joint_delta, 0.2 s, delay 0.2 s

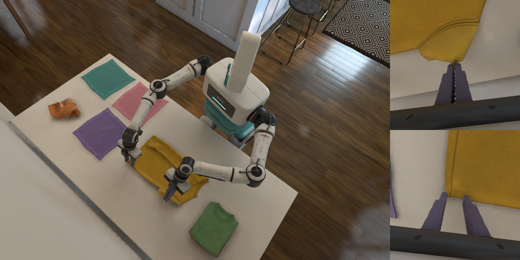R joints 89 7 -93 38 -92 76 -160, 680 -115 834, 20 4 -98, -19 98 0, 34. L joints 97 34 -98 87 -113 72 -116, 646 189 896, 52 7 -85, -10 99 2, 3. Torso joints 282. Base. Camera 788 414 2128, -36 -31 -88, -76 64 9

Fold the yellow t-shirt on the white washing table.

R489498496496495486500500 L500500500500500500501499 B500500500
